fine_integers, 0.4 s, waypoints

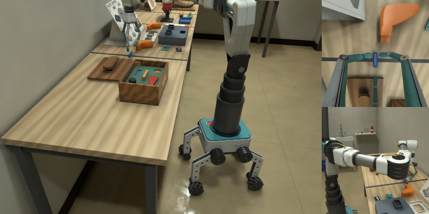R 582 -308 56, 0 0 -100, -71 70 1, 68, tips 0 -20 199, 17 10 199, -70 40 199. Base. Camera 580 1267 633, -10 -83 -55, -99 11 2
58190,-30818,5573,12113,-28984,-85,6754,0,-2028,19941,1723,973,19912,-6959,4036,19945,0,0,0

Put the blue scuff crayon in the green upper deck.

58162,-31194,1681,12321,-28892,-86,6754,0,-2063,19945,1719,960,19917,-6928,4027,19935,-3,-6,-1
